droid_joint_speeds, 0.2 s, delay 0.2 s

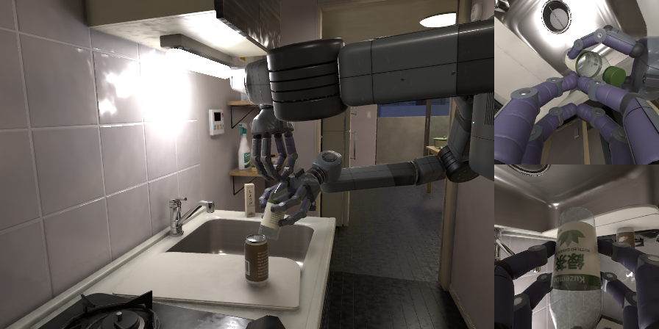R joints -14 46 -6 109 -80 41 22, 578 -145 99, 52 75 -40, -82 57 0, 49, tips 22 -34 175, 22 35 175, -22 22 173, -22 -23 173. L joints 84 7 -79 71 -97 102 -64, 564 -129 210, -7 6 -100, -60 -80 -1, 0, tips 22 9 175, 22 -7 176, -22 -7 176, -22 9 175. Torso joints 588. Camera 352 718 376, 32 -93 -15, -95 -32 -3

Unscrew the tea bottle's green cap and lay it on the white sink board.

[0.00, 0.02, 0.02, 0.03, 0.00, 0.00, 0.03, 0.77, 0.000, 0.000, 0.000, 0.000, 0.000, 0.000, 0.000, 0.000, 0.000, 0.000, 0.000, 0.000, 0.37, -0.21, -0.36, -0.18, 0.23, 0.05, -0.83, 0.70, 0.000, 0.019, -0.002, 0.000, -0.021, -0.003, 0.000, -0.022, -0.002, 0.000, 0.021, -0.002, -0.013]
